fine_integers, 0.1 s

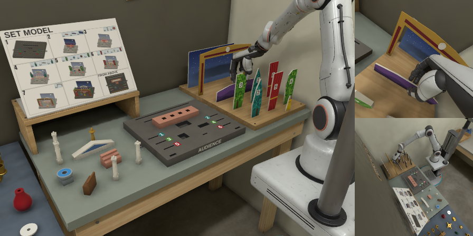R 684 -194 890, 0 0 -100, 99 10 0, 20, tips 21 46 177, 34 87 178, 9 87 178, -14 57 93, -30 56 85. Base. Camera -344 761 1436, 76 -44 -48, -50 -86 1
68388,-19406,88991,-21007,-23292,-19,2005,2137,4558,17677,3352,8690,17801,892,8694,17810,-1379,5702,9343,-3029,5553,8507,0,0,0

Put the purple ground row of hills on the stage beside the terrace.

68351,-19402,88689,-21025,-23307,-26,1984,2139,4579,17674,3402,8690,17848,892,8713,17818,-1382,5705,9317,-2998,5554,8546,8,-8,0
